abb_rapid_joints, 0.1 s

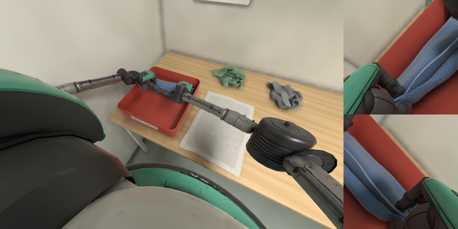R joints 63 -10 -93 58 11 -59 77, 536 191 841, 25 0 -97, 94 25 24, 7, tips 16 30 125, 22 52 126, 4 52 126, -13 48 122, -28 49 109. L joints 23 68 -43 90 58 -18 7, 536 388 842, 27 0 -96, -93 26 -26, 6, tips 17 -32 125, 20 -53 126, 4 -52 126, -13 -48 122, -27 -49 109. Torso joints 316. Base. Head 26 54. Camera 89 32 1359, 48 25 -84, 43 -90 -2
T_ROB_R: MoveAbsJ [63.1,-10.0,-93.2,57.8,11.0,-59.1,77.2], vmax, fine, tool0;
T_ROB_R: g_MoveTo 7.1;
T_ROB_R: Set_thumb [16.1,30.2,125.4];
T_ROB_R: Set_index [21.6,52.4,126.2];
T_ROB_R: Set_middle [3.8,52.2,126.0];
T_ROB_R: Set_ring [-12.9,48.3,121.7];
T_ROB_R: Set_little [-27.8,49.1,109.4];
T_ROB_L: MoveAbsJ [23.1,68.5,-42.8,90.2,58.2,-18.2,7.2], vmax, fine, tool0;
T_ROB_L: g_MoveTo 5.9;
T_ROB_L: Set_thumb [16.8,-31.7,125.1];
T_ROB_L: Set_index [20.4,-53.0,126.4];
T_ROB_L: Set_middle [4.2,-52.3,125.7];
T_ROB_L: Set_ring [-13.1,-47.7,122.4];
T_ROB_L: Set_little [-27.2,-49.4,109.4];
Set_torso [316.3];
Set_base [0.0,0.0,0.0];
Set_head [25.7,54.4];

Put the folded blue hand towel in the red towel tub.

T_ROB_R: MoveAbsJ [60.8,-9.0,-93.0,60.4,6.9,-60.7,78.7], vmax, fine, tool0;
T_ROB_R: g_MoveTo 0.4;
T_ROB_R: Set_thumb [16.2,46.7,120.7];
T_ROB_R: Set_index [20.2,41.5,122.0];
T_ROB_R: Set_middle [4.2,47.7,124.0];
T_ROB_R: Set_ring [-12.6,47.2,121.2];
T_ROB_R: Set_little [-27.7,49.0,109.4];
T_ROB_L: MoveAbsJ [18.0,69.8,-40.2,92.4,52.5,-15.3,12.6], vmax, fine, tool0;
T_ROB_L: g_MoveTo 0.0;
T_ROB_L: Set_thumb [16.6,-47.1,120.5];
T_ROB_L: Set_index [19.9,-43.6,123.1];
T_ROB_L: Set_middle [4.5,-48.1,123.5];
T_ROB_L: Set_ring [-12.8,-46.5,121.9];
T_ROB_L: Set_little [-27.1,-49.3,109.4];
Set_base [0.0,-0.1,0.0];
Set_head [25.6,54.4];
